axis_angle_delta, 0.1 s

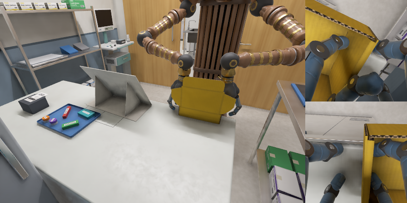R 652 -86 22, 0 -5 -100, 67 74 -4, 64, tips 0 -43 179, 42 2 178, 1 41 178, -43 0 179. L 635 156 41, 0 7 -100, -96 29 2, 0, tips 0 45 178, 40 11 187, 0 26 113, -44 1 177. Base. Camera 1441 142 549, -76 -40 -52, -45 89 -4

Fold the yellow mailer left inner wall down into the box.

right position: -0.3 -0.6 -2.2; rotation: -0.98 -0.07 0.17 3.4; gripper: 8.4; thumb: 0.0 0.0 0.0; index: 2.0 -1.8 0.5; middle: -0.2 2.0 0.5; ring: 0.0 0.0 0.0
left position: 0.2 0.9 -0.1; rotation: 0.97 0.05 0.22 6.7; thumb: 0.0 0.0 0.0; index: -0.4 0.2 -0.1; middle: 0.0 0.0 0.0; ring: 0.0 0.0 0.0
base: 0.0 0.0 0.0
